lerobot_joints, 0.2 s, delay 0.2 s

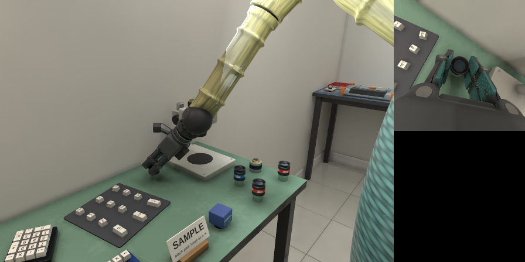R joints 128 0 32 109 32 22 125, 776 130 56, 57 36 -74, 53 -85 1, 35. Torso joints 514. Camera 41 452 465, 78 -52 -35, -56 -83 -2
{"j1.pos": 128.5, "j2.pos": -0.1, "j3.pos": 32.4, "j4.pos": 109.2, "j5.pos": 32.4, "j6.pos": 21.9, "j7.pos": 124.7, "grip.pos": 32, "t1.pos": 514.4}

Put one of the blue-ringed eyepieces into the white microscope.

{"j1.pos": 130.8, "j2.pos": -0.4, "j3.pos": 32.2, "j4.pos": 109.7, "j5.pos": 34.1, "j6.pos": 20.4, "j7.pos": 124.3, "grip.pos": 20, "t1.pos": 514.5}
